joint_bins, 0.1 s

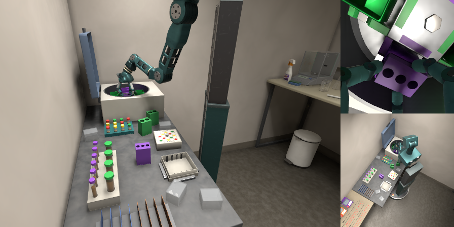R joints 36 17 91 34 -88 123, 459 -201 178, -1 0 -100, -90 -44 1, 53, tips 0 -34 152, 30 18 152, -31 18 152. Torso joints 820. Base. Camera 6 973 610, 11 -90 -42, -99 -14 3

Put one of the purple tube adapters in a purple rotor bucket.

128 128 128 128 128 128 70 128 126 128 134 130 129 122 130 129 128 128 128 128
